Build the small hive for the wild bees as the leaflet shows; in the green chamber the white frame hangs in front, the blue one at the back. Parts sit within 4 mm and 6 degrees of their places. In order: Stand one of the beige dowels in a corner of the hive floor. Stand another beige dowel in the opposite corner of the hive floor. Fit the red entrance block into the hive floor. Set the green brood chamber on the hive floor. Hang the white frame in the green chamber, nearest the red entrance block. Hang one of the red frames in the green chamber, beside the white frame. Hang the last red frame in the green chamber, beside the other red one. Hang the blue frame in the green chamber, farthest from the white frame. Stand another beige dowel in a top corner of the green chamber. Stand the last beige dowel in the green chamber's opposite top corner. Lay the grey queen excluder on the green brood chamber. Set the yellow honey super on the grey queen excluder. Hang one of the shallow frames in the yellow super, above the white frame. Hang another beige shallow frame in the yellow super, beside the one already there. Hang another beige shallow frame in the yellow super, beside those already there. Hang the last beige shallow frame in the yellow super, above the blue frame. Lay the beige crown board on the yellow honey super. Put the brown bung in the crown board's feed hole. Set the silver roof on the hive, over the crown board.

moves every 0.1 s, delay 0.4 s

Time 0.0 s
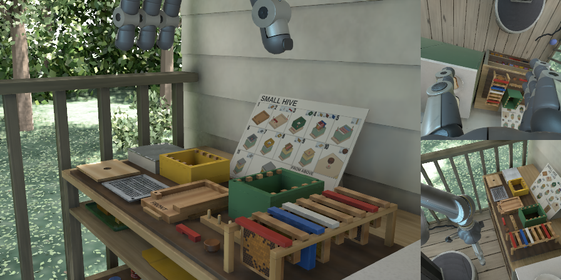C513 R499497365500600500426500567153t500408676i530590678m500590678r470590678e409394346

hold
R499502501500503499500
R498505503500507499500
R497509506501511498500
R496512508501515497500
R495513508501517497500
R495513508502518497500
R496513508502518497500
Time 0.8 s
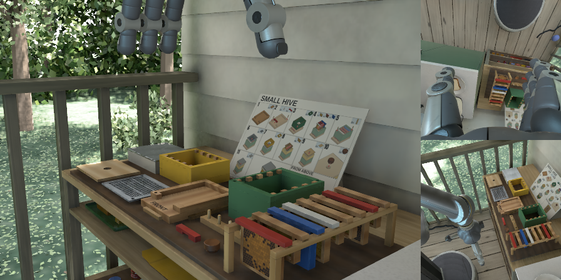C513 R499499366501600500431501572153t500408676i530590678m500590678r470590678e408394347

R496513508502517497500
R495513508502517497500
R495513508502517497500
R495513508503517497500
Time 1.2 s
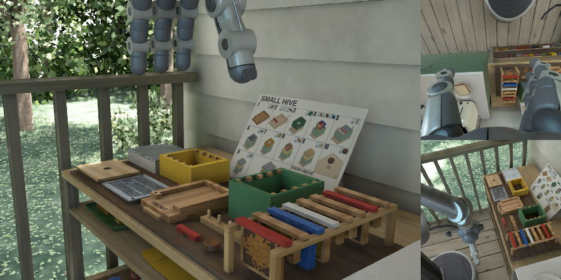C513 R497505370506600502453501588153t500408676i530590678m500590678r470590678e406393349

R496513508503517497500
R496511507502515498500
R496509506502512498500
R498507504502508498500
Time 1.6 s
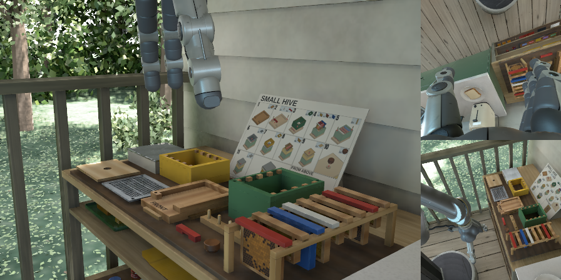C513 R495511374511599502478500598153t500408676i530590678m500590678r470590678e405393351

R498504502501505499500
R499502501
hold
hold
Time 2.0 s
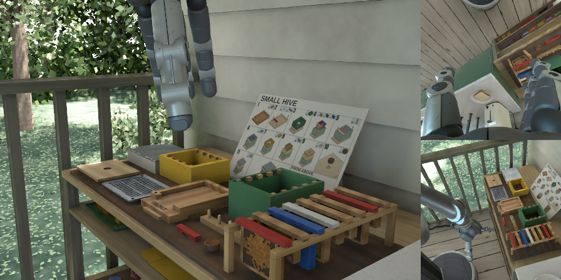C513 R493516377515599503500497600153t500408676i530590678m500590678r470590678e404392353

hold
B502500504
B506500513
B512500526
R501500502500500500500 B518501539
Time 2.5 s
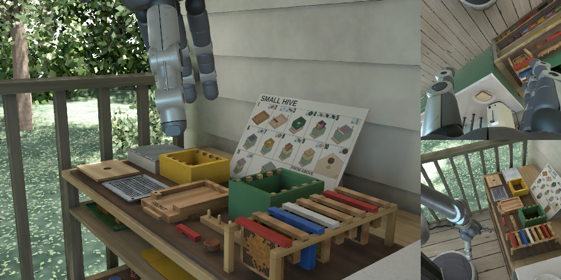C513 R493516377515599503503496600153t500408676i530590678m500590678r470590678e404392353

B524501551
R500500502 B528501559
B531502566
R499500501 B533502572
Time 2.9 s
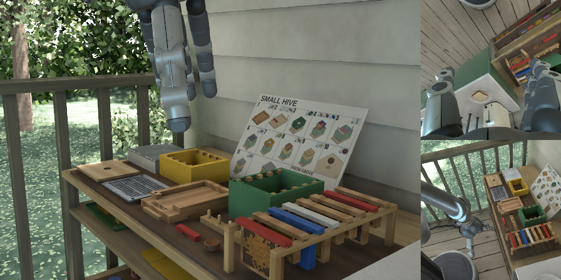C513 R494516383515599504499496600153t500408676i530590678m500590678r470590678e406392356

B534502573
B534502573
B534502572
B531502567
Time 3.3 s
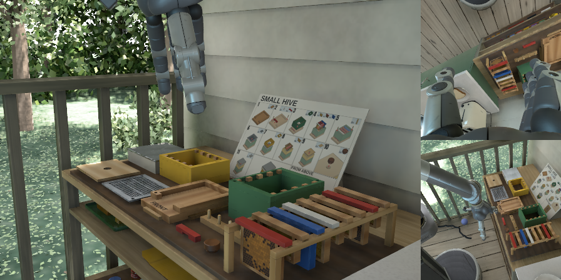C513 R492516415514599507481496598153t500408676i530590678m500590678r470590678e411392372

B528502560
B524502550
B519501538
B513501526
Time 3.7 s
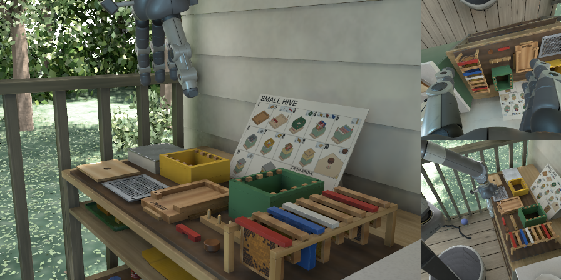C513 R482516452512599510459496591153t500408676i530590678m500590678r470590678e413392392

B507501514
R501499498 B505501502
B514500490
B529500479
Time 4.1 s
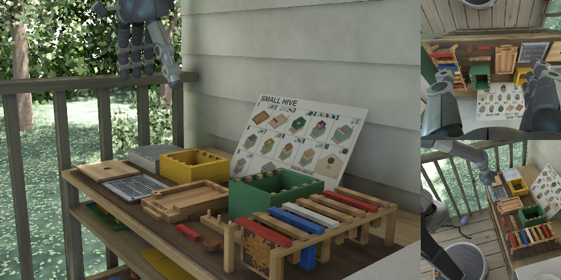C513 R470516478511599511445496584153t500408676i530590678m500590678r470590678e411392407

R501502504 B542499470
B551499462
R501500499 B555498460
R501500499 B554498460
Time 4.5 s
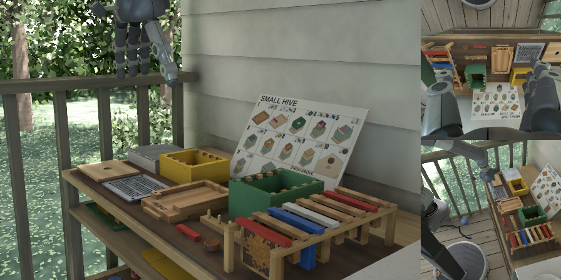C513 R470516481511599512444496583153t500408676i530590678m500590678r470590678e411392411

B549499465
B539499473
B525499481
R499499498 B511500492
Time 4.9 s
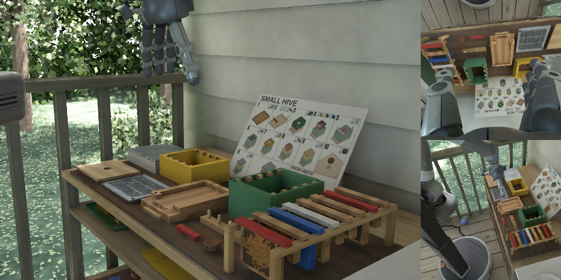C513 R483516495512599511453496588153t500408676i530590678m500590678r470590678e417392430

hold
hold
hold
hold
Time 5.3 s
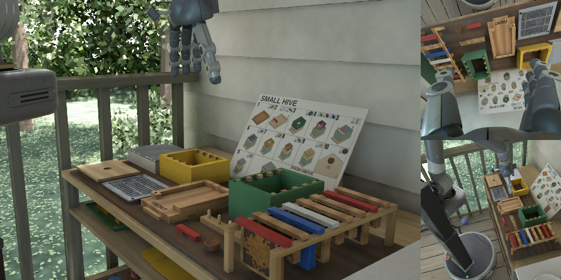C513 R495517504512599509461496592153t500408676i530590678m500590678r470590678e423392444

hold
hold
R500502500
R500508500e500508500
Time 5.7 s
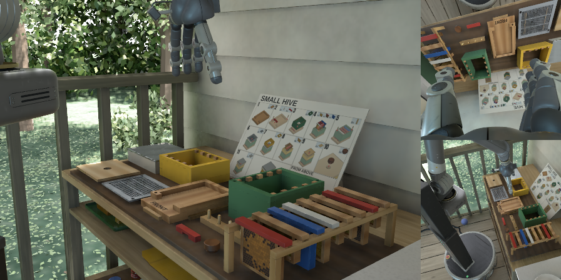C513 R495516504512599509461496592153t500408676i530590678m500590678r470590678e424392445

R500516500e499517500
R500522500e500521500
R500525500e504521500
R500523500e503520500
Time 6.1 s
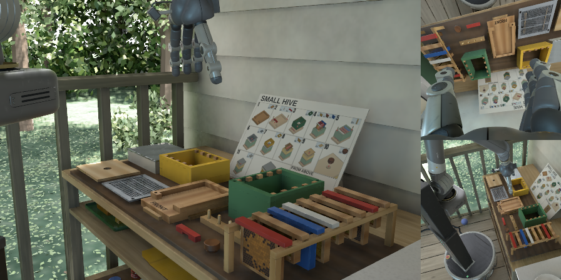C513 R495517504512599509461496592153t500408676i530590678m500590678r470590678e424392445

R500519499e500519500
R500518500e499519500
R500519500e500520500
R500520500e499520500
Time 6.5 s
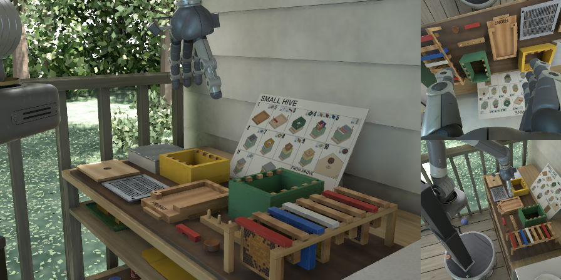C513 R494526504512599509461496592153t500408676i530590678m500590678r470590678e425401445

R500517500e497519500
R500510500e495515500
hold
hold
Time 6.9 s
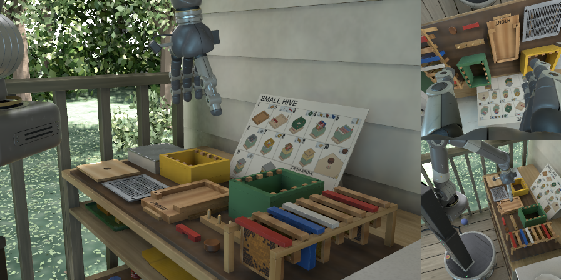C513 R495535504512599509461496592153t500408676i530590678m500590678r470590678e425409445

R500500500
hold
hold
Ri500502499r500502499
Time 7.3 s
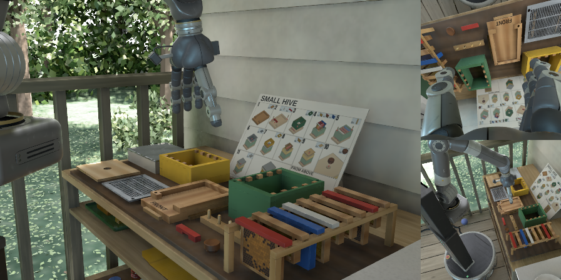C513 R495540504512599509461496592153t500408676i530590678m500590678r470590678e423416445

Ri500510495r500510495
Ri500520490r500520490
Ri500523487r500523487
Ri500524484r500524484
hold
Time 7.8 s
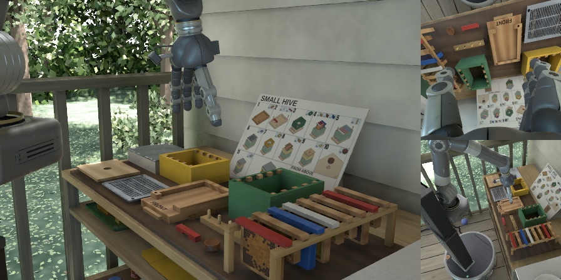C513 R495540504512599509461496592153t500408676i530591678m500590678r470591678e424415445

Ri500509493r500509493
hold
hold
R500502499t500508500m500493500
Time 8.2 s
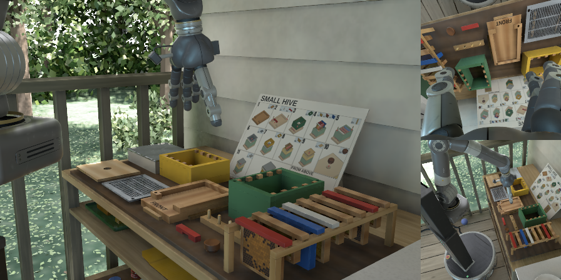C513 R495540504512599509461496592153t500407676i530616664m500590678r470616664e424415445

R501504499500501501500t500512500m500488500
R501507498500502501500t500511500m500489500
R502511497500502501500t500509499m500490499
R502515496500503502500t500507499m500489499
R503519495501504503500t500507500m500489500
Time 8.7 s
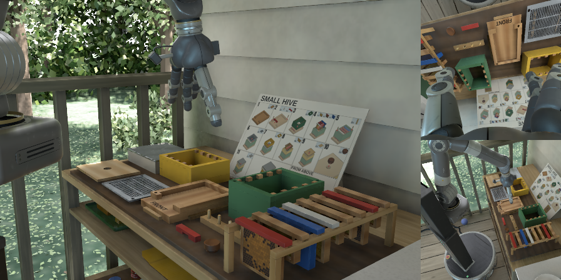C513 R495540503512599509461496592153t500409676i530623658m500588678r470623658e424416445

R504523494501505503500t500506500m500488500
R504525493500506503500t500507500m500488500
R504527493500506503500t500508500m500488500
R504527493500506503500t500508499m500488500
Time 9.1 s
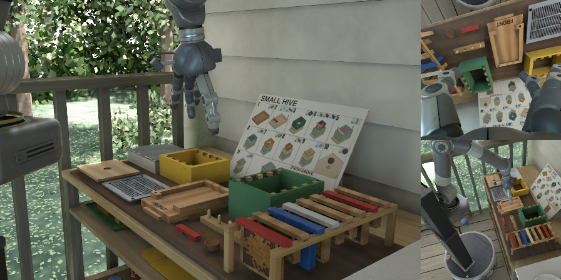C513 R495545502510599509464495593126t500423676i530623659m500572678r470623659e428417445

R504528493500506503500t500509499m500488498
R504528493500505503500t500509500m500488493
R504528494500504502500t500509500m500488487
R503528495501504502500t500510500m500487485
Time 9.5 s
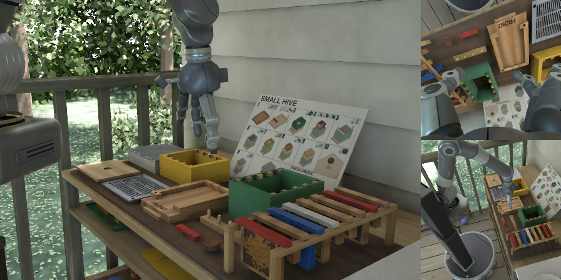C513 R497556499506599509473493596104t500430676i530623659m500557678r470623659e439420445

R502528496501504502500t500510500m500489489
R502528496500503501500t500510498m500490495
R502528497500502501500t500512491m500491499
R501528497500502501500t500512486e520516503
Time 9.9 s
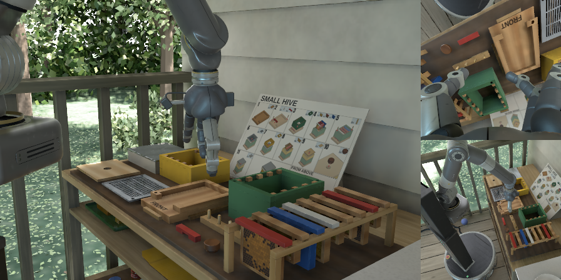C513 R499569496502600508481492598078t500440676i530623659m500541671r470623659e450426446

R501525498t500511485m500495500e517514504
R501521499500501500500t500511490m500495500e514512506
R500517499t500508495e510509506
R500513499t500507499e507508505
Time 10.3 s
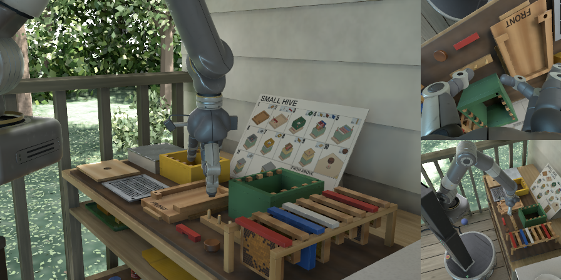C513 R500581495499600509486491599051t500453673i530623659m500527660r470623659e459432448

R500510500t500505500e505506503
R500507500t500507501e504504503
R500504500t500506500e503502502
R500503500t500505500e502502501
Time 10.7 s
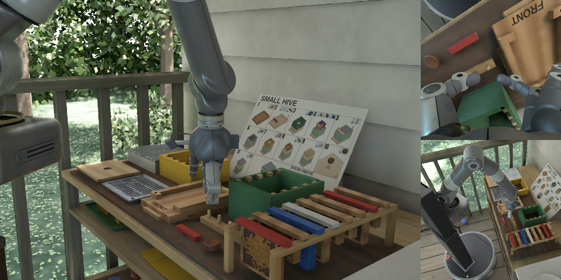C513 R500591494498600508488491599030t500468658i530623659m500521660r470623659e466438450

Rt500500499i500501499m500497499
R500501500t500502498i500499501m500494497r500499501
Rt500500499i500502498m500499500r500502498
Rt500502501m500502501
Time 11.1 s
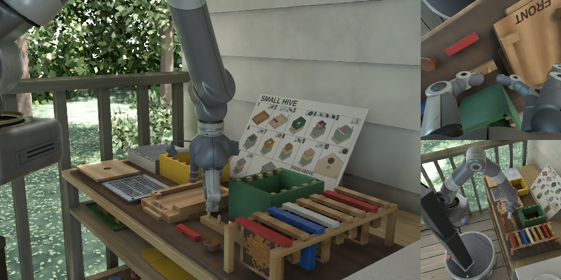C513 R501595494499600509488491599023t500474658i530623659m500520660r470623659e468440451

Rt500501501
Ri500503497
Rm500501500r500503497
hold
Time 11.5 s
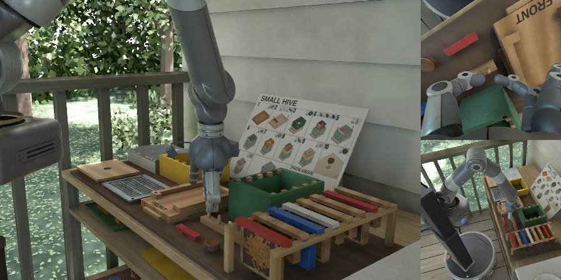C513 R501595494499600509488491599017t500477657i530622659m500517659r470623659e468441452

hold
R499506500
R499511500
R499513500
R500512500
R500509499
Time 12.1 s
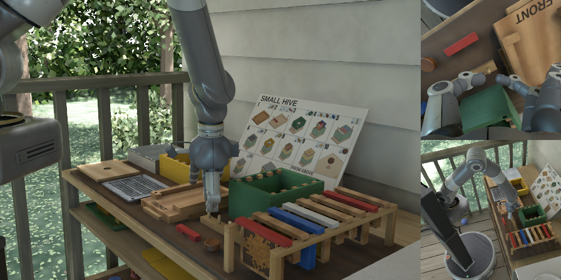C513 R501595494499600509488491599019t500477658i530622659m500520660r470622659e468441452

R500505500
hold
hold
hold
